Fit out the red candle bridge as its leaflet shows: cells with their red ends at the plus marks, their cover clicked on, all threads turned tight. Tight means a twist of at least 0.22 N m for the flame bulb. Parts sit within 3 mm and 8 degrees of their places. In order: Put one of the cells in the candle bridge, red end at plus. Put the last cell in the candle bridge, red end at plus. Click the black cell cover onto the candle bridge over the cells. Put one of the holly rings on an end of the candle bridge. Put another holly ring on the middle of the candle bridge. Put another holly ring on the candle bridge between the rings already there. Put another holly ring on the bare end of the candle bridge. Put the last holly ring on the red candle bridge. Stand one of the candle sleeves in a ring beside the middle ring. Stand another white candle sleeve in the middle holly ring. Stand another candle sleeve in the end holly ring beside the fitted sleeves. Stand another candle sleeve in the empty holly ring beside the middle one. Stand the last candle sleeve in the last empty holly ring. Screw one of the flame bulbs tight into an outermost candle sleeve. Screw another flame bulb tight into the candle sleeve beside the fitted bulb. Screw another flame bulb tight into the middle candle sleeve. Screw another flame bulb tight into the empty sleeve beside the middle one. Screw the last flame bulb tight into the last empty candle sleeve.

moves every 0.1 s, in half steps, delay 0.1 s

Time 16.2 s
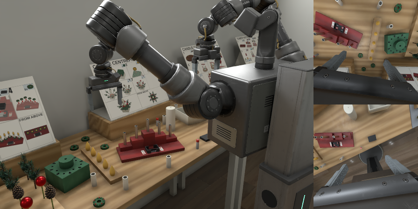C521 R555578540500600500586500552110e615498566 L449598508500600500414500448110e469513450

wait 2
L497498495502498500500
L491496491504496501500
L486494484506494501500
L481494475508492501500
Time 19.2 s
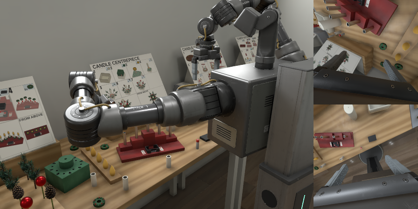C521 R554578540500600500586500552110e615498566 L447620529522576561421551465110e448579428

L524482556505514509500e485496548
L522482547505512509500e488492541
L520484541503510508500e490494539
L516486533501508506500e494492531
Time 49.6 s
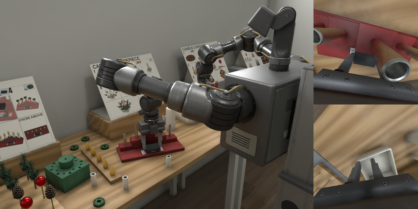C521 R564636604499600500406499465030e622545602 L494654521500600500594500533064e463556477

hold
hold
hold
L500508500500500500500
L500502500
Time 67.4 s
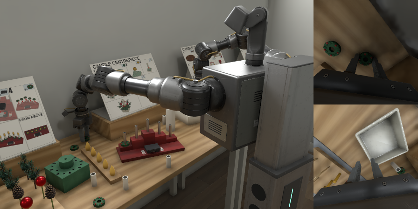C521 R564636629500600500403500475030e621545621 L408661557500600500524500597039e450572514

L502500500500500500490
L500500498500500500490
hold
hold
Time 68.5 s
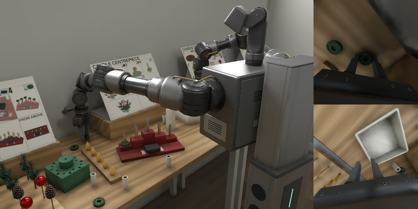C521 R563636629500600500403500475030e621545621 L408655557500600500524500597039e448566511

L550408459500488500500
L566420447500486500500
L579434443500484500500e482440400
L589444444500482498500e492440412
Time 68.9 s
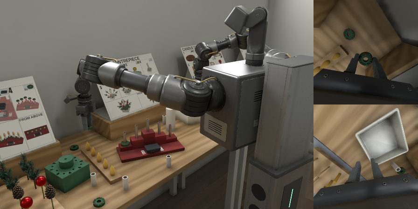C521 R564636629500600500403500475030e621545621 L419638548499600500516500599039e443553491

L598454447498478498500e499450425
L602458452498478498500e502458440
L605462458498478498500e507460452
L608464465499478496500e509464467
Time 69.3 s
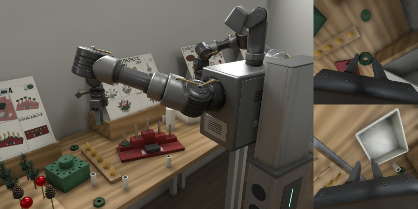C521 R564636629500600500403500475030e621545621 L438629538498600501502500600039e443544478

L611464473498478498500e513462482
L611462483498478498500e519454497
L612462492498478498500e522452513
L615462498498478498500e523456525
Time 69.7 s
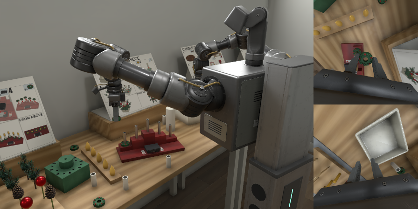C521 R564636629500600500403500475030e621545621 L459621533499600500487500599039e447535476

L614464506498480498500e527456538
L613466512498480498500e531456549
L604474519498482498500e534460557
L590484519498484498500e533468555
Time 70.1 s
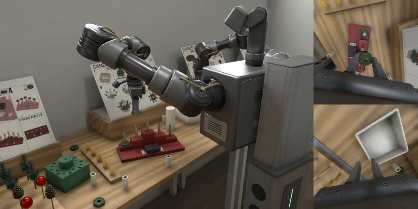C521 R564636629500600500403500475030e621545621 L481614535499600500473500596039e453527485

L561496515500490498500
L529506508500494498500
L510512503
L502514500
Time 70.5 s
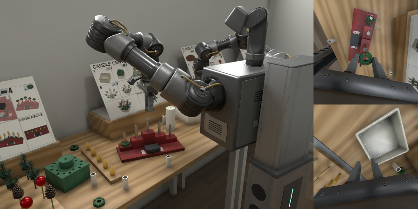C521 R564636629500600500403500475030e621545621 L492613537499600500467500594039e456525491

hold
L502504500
hold
hold
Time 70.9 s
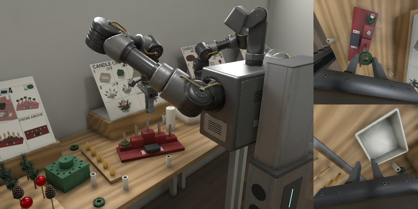C521 R564636629500600500403500475030e621545621 L492615537500600500467500594039e455526492

hold
L491516493
L482532487
L484538488
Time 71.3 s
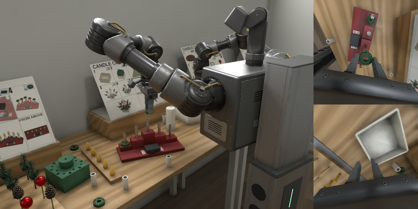C521 R564636629500600500403500475030e621545621 L491617537500600500467500594039e455526492

L491534493
L498528498
L500526500
L500540500
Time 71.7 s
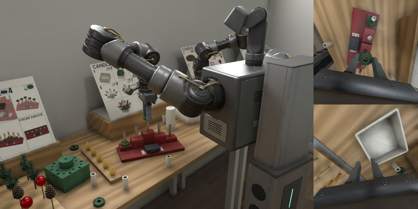C521 R564636629500600500403500475030e621545621 L489624535500600500467500594039e452531492

L500556500e490532525
L500566500e490540529
L500562500e490540525
L500544500e494530517
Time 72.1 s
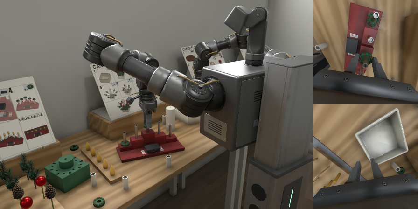C521 R563636629500600500403500475030e621545621 L489636535500600500467500594039e450540498

L500522500500500500513
hold
hold
hold
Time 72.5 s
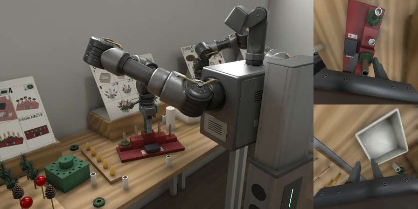C521 R564636629500600500403500475030e621545621 L489639535500600500467500594052e449542499

hold
hold
L500478498
L500456500
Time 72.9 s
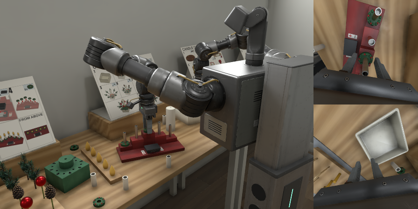C521 R564636629500600500403500475030e621545621 L489639535500600499467500594052e449542499

L500432500
L500422500
L496442499500502500500
L486470500500506500510
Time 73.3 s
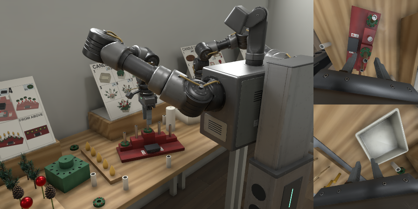C521 R564636629500600500403500475030e621545621 L489626535500600500467500594052e451534494

L454494499500516500500
L421504501500528500500e480516455
L397510498500536500500e477522446
L389514498500540500500e478526453
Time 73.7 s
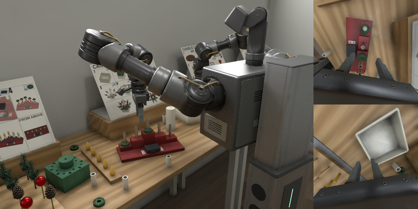C521 R564636629500600500403500475030e621545621 L478624536500600500481500598062e449534487

L385518498500542500500e480530459
L381520499500542502500e484528469
L381520499500542502500e489522478
L381518499500542502500e492518487
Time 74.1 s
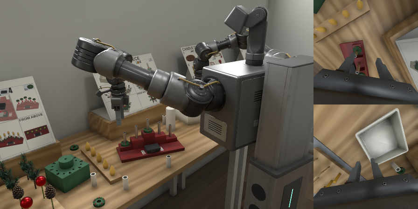C521 R564636629500600500403500475030e621545621 L452628535501600500513500599062e444541478

L381518499502542502500e492518497
L381520497502542502500e495514507
L381522497500542502500e495518518
L381524499500542502500e494530529
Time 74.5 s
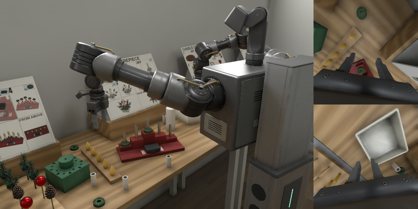C521 R564636629500600500403500475030e621545621 L429632535501600500541500591062e443544479

L385534502500540502500e494538540
L389544502502540502500e493550548
L401564500502536502500e493566551
L419580499500528502500e495578552
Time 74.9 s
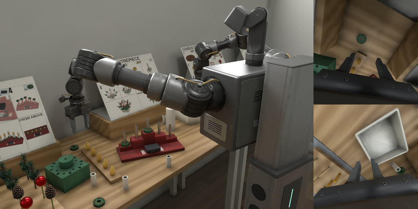C521 R564636629500600500403500475030e621545621 L409639535501600500561499579062e442550485

L452582499500518502500e495574536
L478570501
L494542501
hold
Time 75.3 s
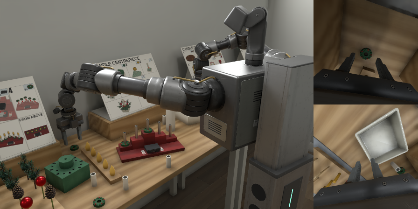C521 R563636629500600500403500475030e621545621 L400654535501600500570500572062e441565493

L502500502
hold
hold
L500518500
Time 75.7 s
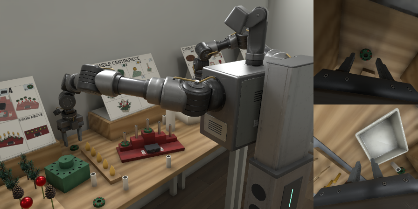C521 R564636629500600500403500475030e621545621 L400654535500600500569500572062e441565493

L502536500e498530502
L502536500
L502524500
hold
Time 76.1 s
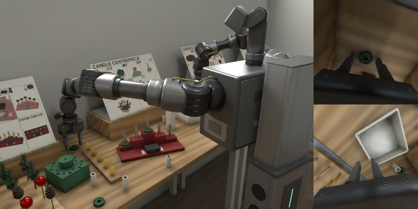C521 R563636629500600500403500475030e621545621 L400661535500600500569500572062e441570493

L502502500
hold
L500500500500500500460
L500500500500500500460
L500500500500500500460
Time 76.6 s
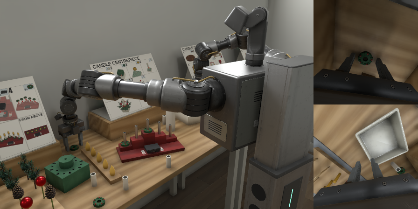C521 R564636629500600500403500475030e621545621 L401661535500600500569500572062e441570493

L500500500500500500460
L500500500500500500460
L500500500500500500490
L500500500500500500490
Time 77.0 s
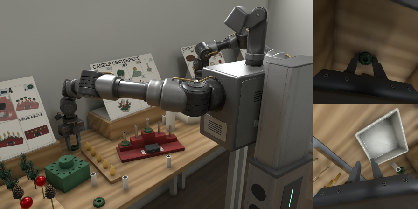C521 R564636629500600500403500475030e621545621 L400661535500600500569500572039e441570494

L500500500500500500490
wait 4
L500478500
L504456499500504500500
L520432499500516500500
L543422496500532500500
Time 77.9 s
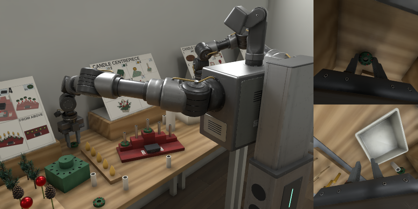C521 R563636629500600500403500475030e621545621 L402654535500600500572500569039e441565491

L570422494500554500500
L588432492500570500500
L598446492498578500500
L600454492498580498500
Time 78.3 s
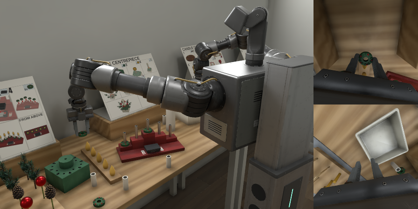C521 R564636629500600500403500475030e621545621 L417640534499600500595501532039e440555479

L602458492498582498500
L602460492498582498500e506466473
L600460490498580498500e512452484
L602460492498580498500e514450488
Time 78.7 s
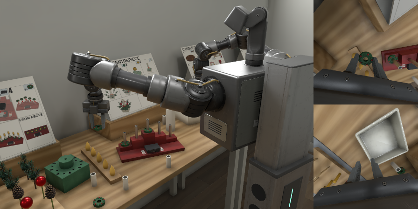C521 R563636629500600500403500475030e621545621 L435632532499600500599501483039e441550474

L602460492498580498500e513460494
L602460492498582498500e512464500
L600460492498580498500e515464506
L600462492498578498500e516462512
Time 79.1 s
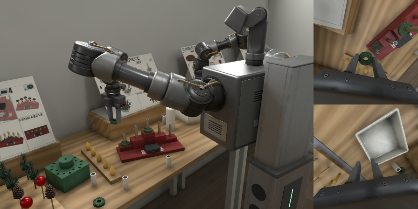C521 R563636629500600500403500475030e621545621 L457623530499600500570501429039e444540473

L592470493498572498500e516468516
L579480495498562498500e512474518
L551494497498540498500e508486515
L524504499498520498500
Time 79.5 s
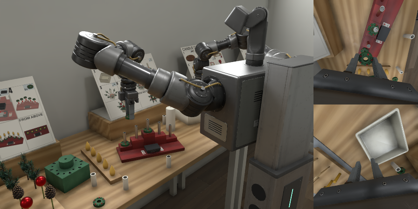C521 R564636629500600500403500475030e621545621 L472619529499600500537500407039e447535475

L508510501500506498500
L502514500
hold
hold
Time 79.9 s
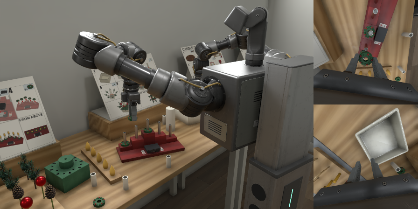C521 R563636629500600500403500475030e621545621 L473621529500600500533500406039e447535476

hold
L511516506
L521532511
L519540511
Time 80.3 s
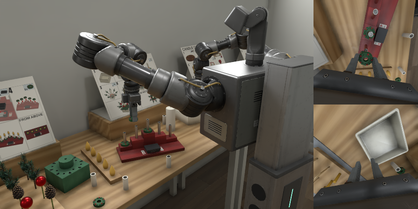C521 R564636629500600500403500475030e621545621 L475623530500600500533500406039e447536477

L509534505
L502528500
L500526498
L500540500
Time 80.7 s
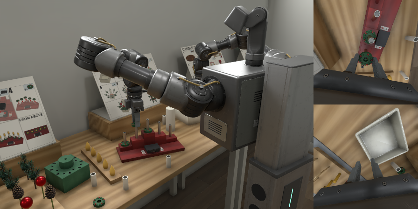C521 R564636629500600500403500475030e621545621 L476630531500600500533500406039e445540483

L500558500
L500566500e491534521
L500562500
L500542500
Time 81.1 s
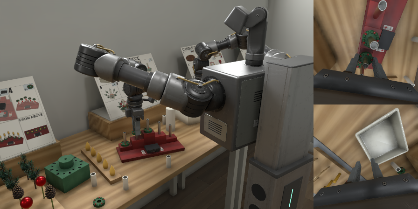C521 R563636629500600500403500475030e621545621 L476642531500600500533500406039e444547487

L500522500500500500513
L500506500
hold
hold
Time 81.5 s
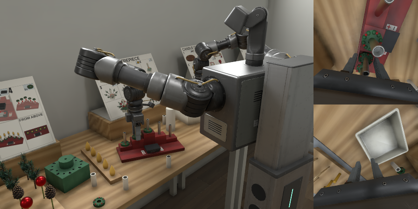C521 R564636629500600500403500475030e621545621 L476645531500600500533500406052e443549488

hold
hold
R485500508499516504526 L500480500
R467500516499534506500 L500456500
R450500525499552510500 L500424502
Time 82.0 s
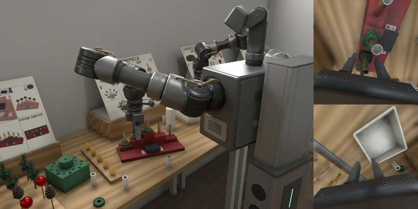C521 R560636630498600500401498485047e619547621 L476641531500600500533500406052e444547486

R441500530496564512500 L501406504
R435500531496570514500 L499410518e520442487
R435500533494570513500 L499430532e521452507
R435500533492570513500 L497458548e520468529
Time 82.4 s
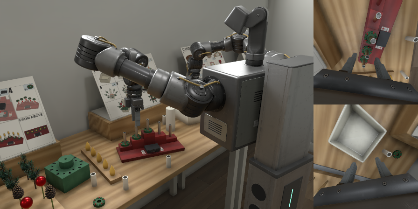C521 R550636635491600500404491525056e615551621 L476626533500600500533500406052e446538483

R432502535490570515500 L498476554
R433502533490568515500 L499490536
R433504533488568514500 L500496516
R435506531486568512500
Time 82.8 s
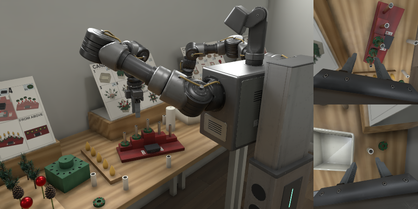C521 R535637643480598499432487572056e605559619 L476621542500600499533499406052e450534489

R433510531484568512500
R433520533484568512500
R435530533482566514500
R441548530482560512500e415558445
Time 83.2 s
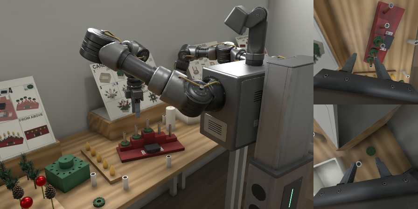C521 R523639649472596499468492594056e594565615 L476621541500600500533500406052e450534489

R450562525484552510500e412572435
R466562515491532507500e443568449
R483554508e475552474
R497534506
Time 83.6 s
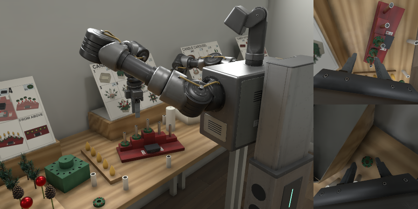C521 R515652653466594499498501600056e578580603 L476622541500600500533500406052e450534489

hold
hold
hold
hold
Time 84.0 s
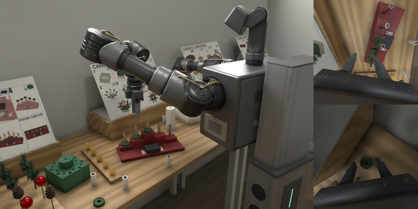C521 R515654653466594499498500600056e578581603 L476621541500600500533500406052e450534489

R500518500e505506507
R500534498e513512510
R502536498500502500500e511514510
R502522500e504512503
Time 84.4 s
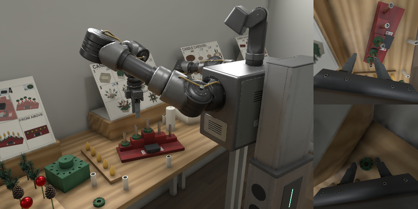C521 R515659653466594499498500600056e580583604 L476622541500600500533500406052e450534489

Re501508496
hold
hold
R500500500500500500460
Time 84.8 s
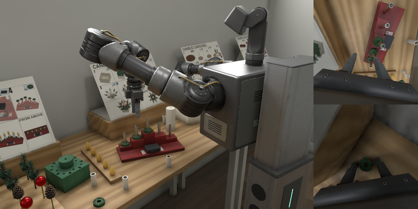C521 R515660653466594499499500600056e580584604 L476621541500600500533500406052e450534489

R500500500500500500460
R500500500500500500460
R500500500500500500460
R500500500500500500490
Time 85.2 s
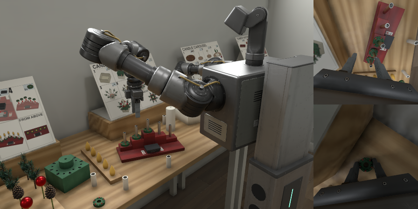C521 R515660653466594499499500600039e580584604 L476622541500600500533500406052e450534489

R500500500500500500490
R500500500500500500490
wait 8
R502482498
R502460500
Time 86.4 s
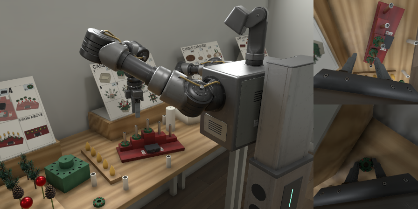C521 R515659653466594499499500600039e580583604 L476622541500600500533500406052e450534489

R500426500
R500404498
R500390500
R502388498
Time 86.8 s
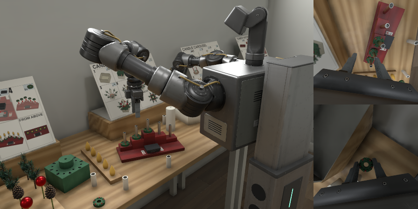C521 R515645653466594500499500600039e581575606 L476621541500600500533500406052e450534489

R502390498
R502390500
R500406500
R500426500
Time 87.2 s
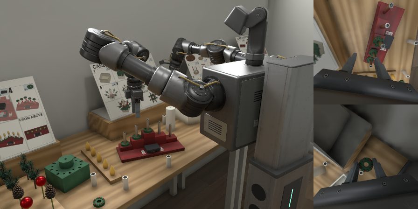C521 R515623653466594500499500600039e581561604 L476622541500600500533500406052e450534489

R500460498
hold
hold
hold
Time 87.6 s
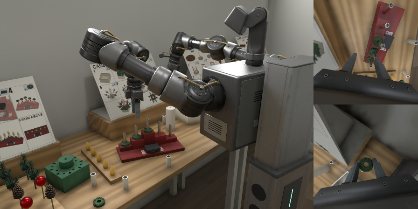C521 R515615653466594499499500600039e580556602 L476621541500600500533500406052e450534489

hold
R500496500 L500496498
R500490500e502490500 L500490500e500490498
R500480500e502480500 L500480500e500480500
R500470500e500470502 L500470500e500468500
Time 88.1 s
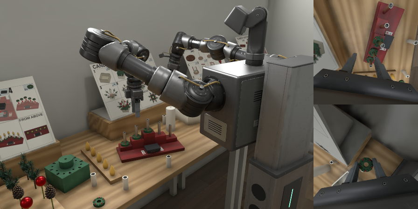C521 R515615653466594499499500600039e580555602 L476621541500600500533500406052e450533489

R502460500e500462500 L502460498e500460500
R500452500e500456500 L502452500e500456498
R500448500e500454498 L500448500e500454498
R500448500e498454498 L500450500e500454498
